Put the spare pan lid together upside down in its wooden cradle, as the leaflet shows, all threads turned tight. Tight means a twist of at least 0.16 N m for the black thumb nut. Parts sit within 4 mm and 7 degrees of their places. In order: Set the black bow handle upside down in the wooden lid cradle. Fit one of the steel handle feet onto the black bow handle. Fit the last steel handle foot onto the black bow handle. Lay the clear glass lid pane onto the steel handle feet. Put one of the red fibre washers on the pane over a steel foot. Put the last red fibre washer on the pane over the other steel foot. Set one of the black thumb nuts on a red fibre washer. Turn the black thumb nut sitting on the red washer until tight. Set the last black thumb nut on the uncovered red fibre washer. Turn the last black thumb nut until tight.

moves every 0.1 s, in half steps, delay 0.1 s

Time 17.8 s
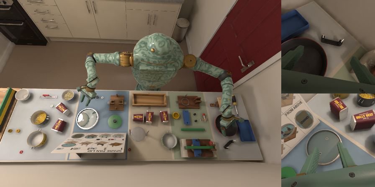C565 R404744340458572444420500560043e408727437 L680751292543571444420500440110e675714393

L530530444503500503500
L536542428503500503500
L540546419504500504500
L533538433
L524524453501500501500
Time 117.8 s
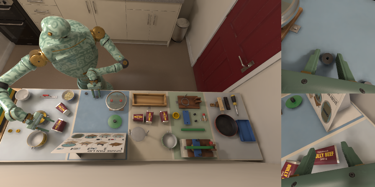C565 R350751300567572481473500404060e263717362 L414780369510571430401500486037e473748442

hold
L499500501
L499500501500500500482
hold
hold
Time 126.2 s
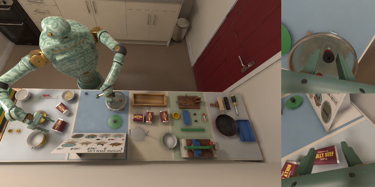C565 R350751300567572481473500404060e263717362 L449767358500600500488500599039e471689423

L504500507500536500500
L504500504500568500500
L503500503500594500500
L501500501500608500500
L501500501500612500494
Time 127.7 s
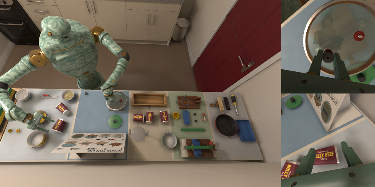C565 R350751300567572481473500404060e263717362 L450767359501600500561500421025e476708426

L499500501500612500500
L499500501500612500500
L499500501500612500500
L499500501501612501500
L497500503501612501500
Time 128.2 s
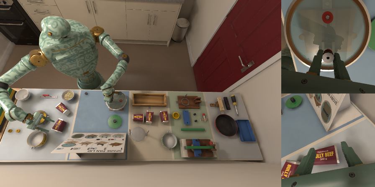C565 R350751300567572481473500404060e263717362 L450767358501600500465500406025e476715426

L498500504500612500500
L498500504500612500500
L500500503500612500500
L500500503500612500500
L500500503500612500500
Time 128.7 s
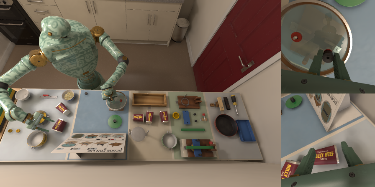C565 R350751300567572481473500404060e263717362 L449767358501600500402500481025e474721426

L500502503501612501500
L500502503501604501500
L500502503501566501500
R501498501
hold
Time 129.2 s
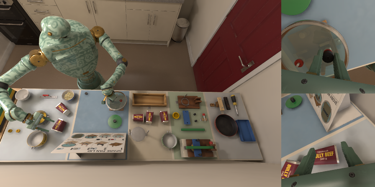C565 R350751300567572481473500404060e263717362 L449767358500600500418501558025e472727426

L500500503500500500500
hold
hold
L500500503501454501510
L500500503501412501509
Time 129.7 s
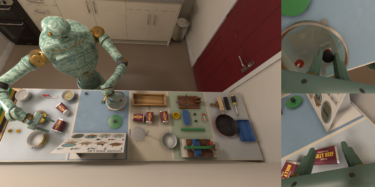C565 R350751300567572481473500404060e263717362 L449767359501600499417501556027e472727426

L501498501500392500500
L500498500500392500500
L500498500500392500500
L500500500500392500500
L500498500500392500500
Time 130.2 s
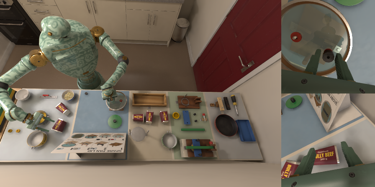C565 R350751300567572481473500404060e263717362 L449767359500600500407500463034e474721426

L499498501500394500500
L500498503500394500500
L500498503500392500500
L500498500500392500500
L500500500500392500500
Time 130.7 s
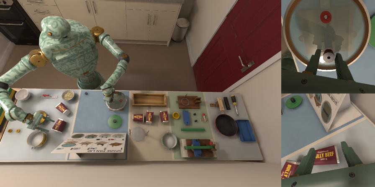C565 R350751300567572481473500404060e263717362 L449767359501600500479500402034e476714426

L500498500499392501500
L500498503499392501500
L500498503501394501500
L500498500501392501500
L500500500500392500500
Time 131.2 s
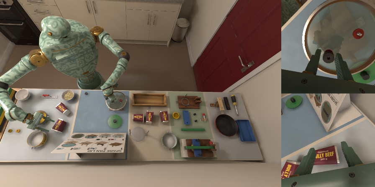C565 R350751300567572481473500404060e263717362 L449767359500600500570500428034e477708426

L500498500500392500500
L500498503500394500500
L500498503500394500500
L499498501500394500500
L500498500500392500500
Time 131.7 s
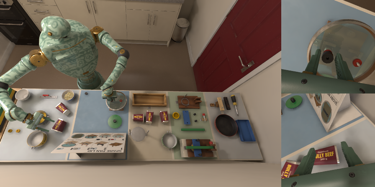C565 R350751300567572481473500404060e263717362 L450767359501600500600499509034e476701426

L500500500500392500500
L500498500499392501500
L500498500499392501500
L500498503501394501500
L499498501501392501500
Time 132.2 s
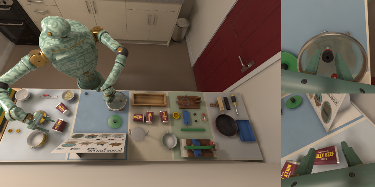C565 R350751300567572481473500404060e263717362 L450767359501600500539500592034e474694425

L499498501500408500486
L501500501500482500500
L501500501500564500500
L501500501500606500500
L501500501500614500500
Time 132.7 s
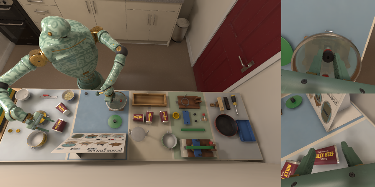C565 R350751300567572481473500404060e263717362 L450767359500600500524500597025e473692424

L499500501500616500493
L499500501500616500504
L499500501499614501500e508522506
L500500503499614501500
L500500500500612500500
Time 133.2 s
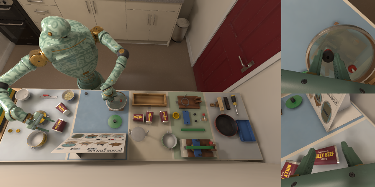C565 R350751300567572481473500404060e263717362 L450767359501600500596500528025e476699425

L500500500500614500500
L500500500500614500500
L500500503500612500500
L500500503500612500500
L500500503500614500500
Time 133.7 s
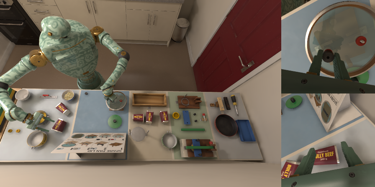C565 R350751300567572481473500404060e263717362 L450767359501600499573499431025e477707426

L499500501500614500500
L499500501500614500500
L499500501500614500500
L500500503500614500500
L500500503500614500500
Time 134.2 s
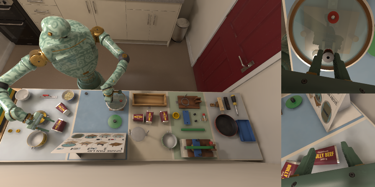C565 R350751300567572481473500404060e263717362 L450767359500600499477499403025e476714426

L499500501500614500500
L499500501501614499500
L499500501500614500500
L500500503500614500500
L500500503500614500500
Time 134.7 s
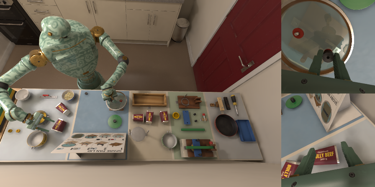C565 R350751300567572481473500404060e263717362 L449767358500600500405500470025e474721426

L499500501500614500500
L499502501500614500500
L499500501500614500500
L499500501500608500500
L499500501500568500500
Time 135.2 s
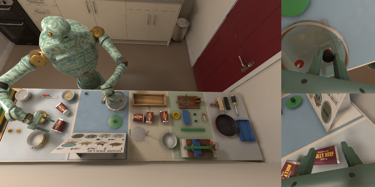C565 R350751300567572481473500404060e263717362 L449767358501600500426501567025e472727426

hold
hold
hold
L499500501501454501510
L500500503501408501509
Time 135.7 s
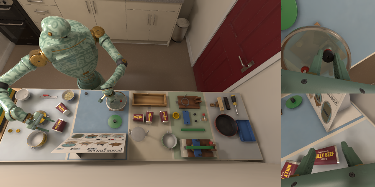C565 R350751300567572481473500404060e263717362 L449767358501600500438501579025e471728426

L501500501500388500500
L501498501500386500500
L500498500500386500500
L500498500500386500500
L500498500500388500500e508484503
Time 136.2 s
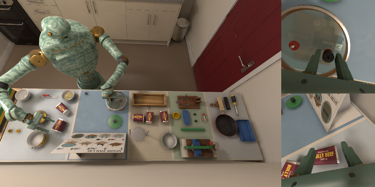C565 R350751300567572481473500404060e263717362 L449767359500600500401500489034e474722426

L500498503500386500500
L500498503500388500500
L500498500500388500500
L500498500500386500500
L500500500500386500500
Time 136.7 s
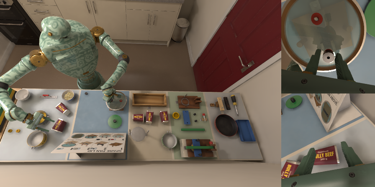C565 R350751300567572481473500404060e263717362 L449767359500600500459500409034e476716426

L499500501500386500500
L500498503500386500500
L501498501500386500500
L501498501500386500500
L500498500500388500500
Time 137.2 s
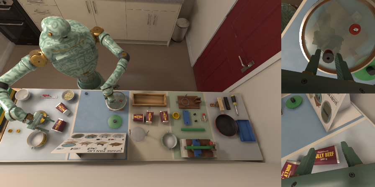C565 R350751300567572481473500404060e263717362 L450767359501600500549499413034e477710426

L499498501500388500500
L499498501500388500500
L499498501500386500500
L501498501500386500500
L500500500499386501500
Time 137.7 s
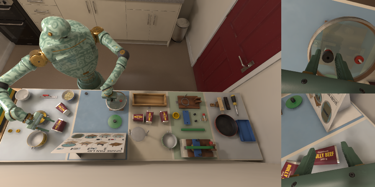C565 R350751300567572481473500404060e263717362 L450767359501600500600499508034e476702425

L500498500499388501500
L499498501500388500500
L499498501500386500500
L499500501499386501500
L500498503499386501500
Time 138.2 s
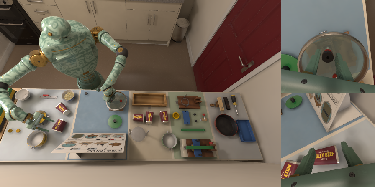C565 R350751300567572481473500404060e263717362 L450767359501600500544500590034e474695425

L501498501501402501486
L500498500500480500500
L500500500500562500500
L499500501500606500500
L500500500500614500493
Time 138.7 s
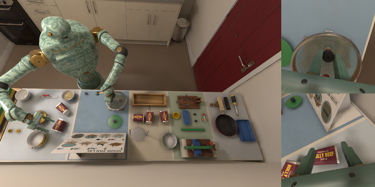C565 R350751300567572481473500404060e263717362 L450767359500600500526500597025e474692424

L500500500500614500504e508524506
L501500501500614500500
L500500503499614501500
L500500503500614500500
L500500500500616500500
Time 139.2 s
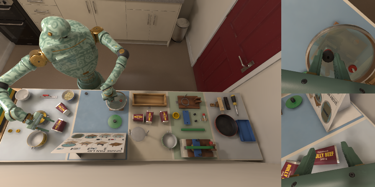C565 R350751300567572481473500404060e263717362 L450767359501600499596499526025e476700425

L500500500500616500500
L500500503500614500500
L500500503500614500500
L500500503501614501500
L500500503501614501500
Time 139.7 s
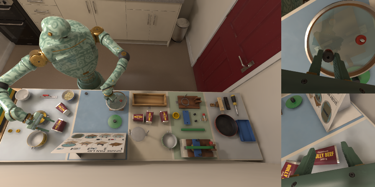C565 R350751300567572481473500404060e263717362 L450767359501600499571499429025e477708426

L500500503500614500500
L500500503500614500500
L501500501501614499500
L500500500501612499500
L501500501500614500500
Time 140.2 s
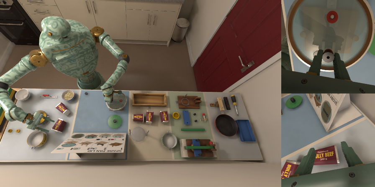C565 R350751300567572481473500404060e263717362 L449767359500600499485499401025e476715426

L501500501500614500500
L501500501500614500500
L500500500500614500500
L500500500500614500500
L499500501500614500500
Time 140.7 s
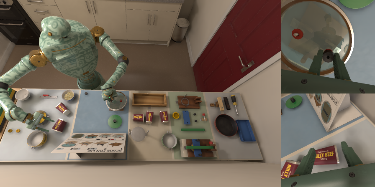C565 R350751300567572481473500404060e263717362 L449767358500600500407500463025e474721426

L500500503500612500500
L499500501500614500500
L499500501500614500500
L499500501500606500500
L499500501500566500500
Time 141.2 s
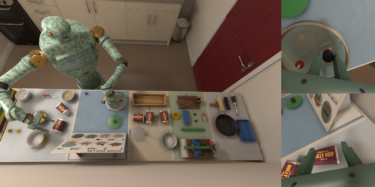C565 R350751300567572481473500404060e263717362 L450767359501600500428501569025e472728426

L499500501500526500500
hold
hold
L499500501501452501510
L499500501501406501509
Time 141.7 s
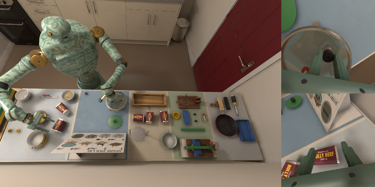C565 R350751300567572481473500404060e263717362 L449767359501600500440501580025e471729426

L501500501500388500500
L501498501500386500500
L500498500500386500500
L500498500500388500500
L500498500499386499500
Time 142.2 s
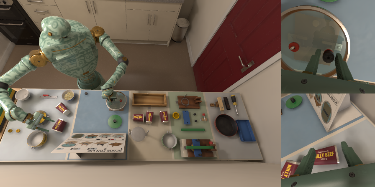C565 R350751300567572481473500404060e263717362 L449768359500600500400500501034e474723426

L501498501499386499500
L500498503499388501500
L499498501499386501500
L500498500500384500500
L500498500501386501500
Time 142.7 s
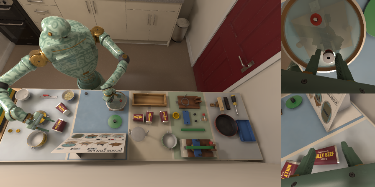C565 R350751300567572481473500404060e263717362 L449768359501600499458499409034e476716427

L501498501500388500500
L500498503500386500500
L499498501500386500500
L500498500499386501500
L500498500499388501500
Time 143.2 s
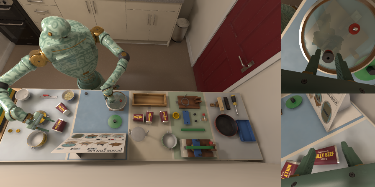C565 R350751300567572481473500404060e263717362 L450767359501600500557499418034e476709426

L500500503500386500500
L500500503500386500500
L500498500500386500500
L500498500501386501500
L499498501501386501500
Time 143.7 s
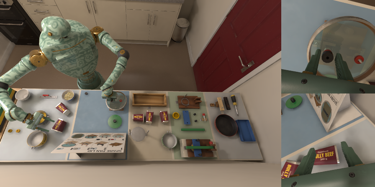C565 R350751300567572481473500404060e263717362 L450768359501600500600499507034e476702425

L499498501499388501500
L500498503499388501500
L500498503500386500500
L500498500500386500500
L500498500500386500500
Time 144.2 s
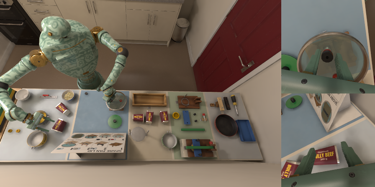C565 R350751300567572481473500404060e263717362 L450767359501600500544500590034e474695425

L499500501500402500486
L499500501500480500500
L500498500500564500500
L501498501500606500500
L501500501500614500500
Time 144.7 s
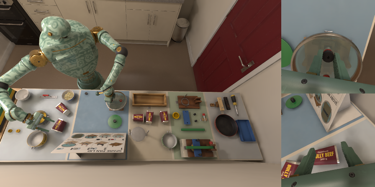C565 R350751300567572481473500404060e263717362 L450768359501600500527499596025e473692424

L500500503500614500494
L500500503500614500500
L500500503500614500500
L500500503500612500500
L500500503500614500500
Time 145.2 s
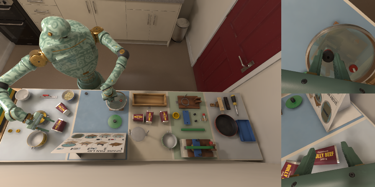C565 R350751300567572481473500404060e263717362 L450768359501600499597499525025e476701425

L500500500503614500500
L500500500503612500500
L500500503500614500500
L500500503499614501500
L500500503500614500500
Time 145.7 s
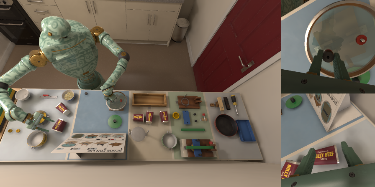C565 R350751299567572481473500404060e263717362 L449768358501600499571499429025e476708426

L501500501501614499500
L501500501501614499500
L501500501500614500500
L501500501500614500500
L501500501500612500500
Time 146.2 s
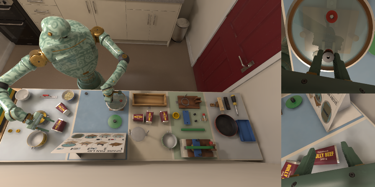C565 R350751300567572481473500404060e263717362 L449768359500600499475499403025e476716426

L501500501500614500500
L500500500500614500500
L500500500500614500500
L500500500500614500500
L501500501500614500500
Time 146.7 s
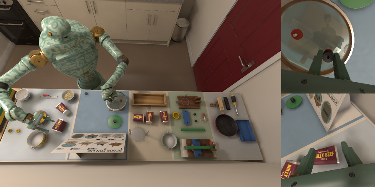C565 R350751300567572481473500404060e263717362 L449768358500600500404500472025e474722426

L501500501500614500500
L499500501500614500500
L499500501500614500500
L499500501500608500500
L499500501500568500500
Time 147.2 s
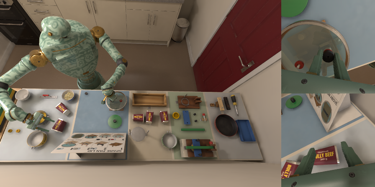C565 R350751300567572481473500404060e263717362 L450768359500600500427500569025e471728426

L499500501500526500500
hold
hold
L499500501500456500510
L499500501500412500509
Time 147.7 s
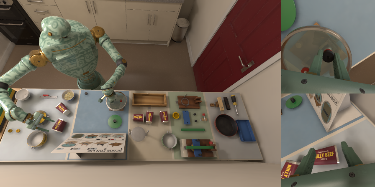C565 R350751300567572481473500404060e263717362 L450768359501600500443500582025e471730426

L500500500500392500500
L501498501500392500500
L501498501500394500500
L500498500499392501500
L500498500499392501500
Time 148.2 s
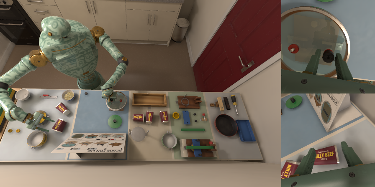C565 R350751300567572481473500404060e263717362 L450768359501600500400501507034e473724426

L500498503500392500500
L500498503500394500500
L500498500500394500500
L500498500500394500500
L500498500500392500500
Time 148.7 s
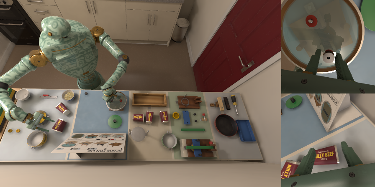C565 R350751300567572481473500404060e263717362 L450768358501600499447500415034e476718426

L499498501500392500500
L500498503500392500500
L501498501500392500500
L501500501499392501500
L500498500499394501500
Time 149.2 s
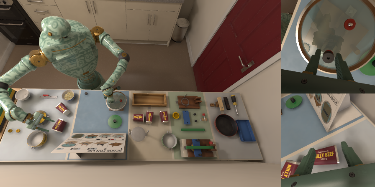C565 R350751300567572481473500404060e263717362 L450768359501600500532499405034e476711426

L499498501500394500500
L499498501501392501500
L500498500500392500500
L501498501500392500500
L499500501500394500500
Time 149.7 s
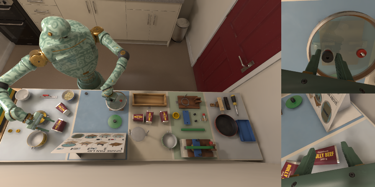C565 R350751300567572481473500404060e263717362 L450768359501600500599499484034e476704426

L499498501499394501500
L499498501499394501500
L500498503500392500500
L500498500500398500500
L500498500500436500500
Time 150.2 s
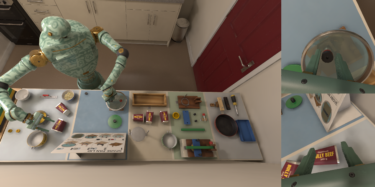C565 R350751300567572481473500404060e263717362 L450768359501600500569499573034e475697425

hold
hold
hold
L499500501500546500486
L499500501500592500500
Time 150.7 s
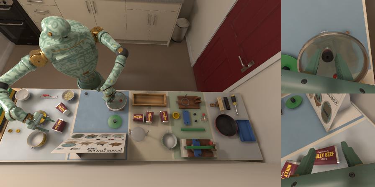C565 R350751300567572481473500404060e263717362 L450768359501600500556499583034e474695425

L501500501500612500500
L501500501500612500500
L501500501500614500495
L500500503501614501500
L500500503500612500500
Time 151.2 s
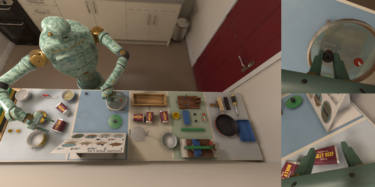C565 R350751300567572481473500404060e263717362 L450768359501600500600499496023e476703426

L500500500500612500500
L500500500500614500500
L499500501501614499500
L500500503500614500500
L500500503500614500500
